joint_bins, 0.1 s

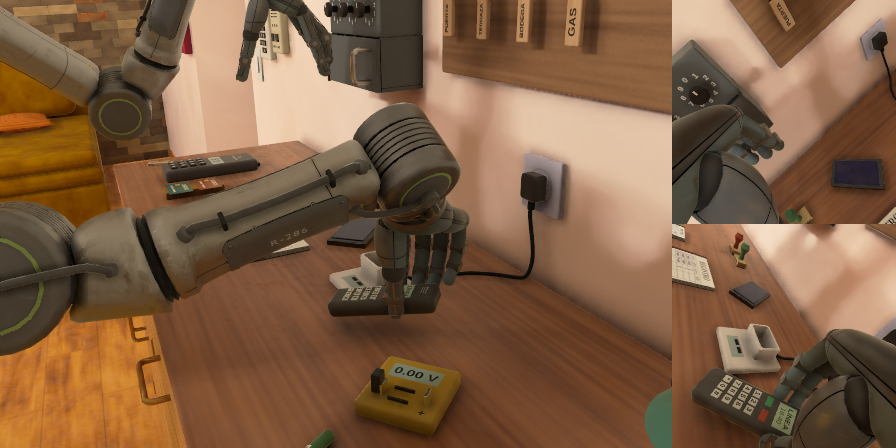R joints 42 11 63 51 -79 -51, 758 -136 59, -1 15 -99, 48 87 12, 36, tips 19 29 148, 25 83 149, 5 82 149, -15 81 145, -33 80 130. L joints 42 21 113 19 -115 19, 681 271 281, 0 0 -100, -100 0 0, 114, tips 18 13 147, 25 -124 148, 5 -124 149, -15 -125 145, -33 -123 122. Torso joints 808. Camera 569 -775 397, 16 92 -35, 98 -19 -5

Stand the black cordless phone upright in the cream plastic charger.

125 128 139 128 130 121 48 128 128 128 128 128 128 128 128 128 128 128 128 128 128 128 128 128 128 128 128 128 255 128 128 128 128 128 128 128 128 128 128 128 128 128 128 128 128
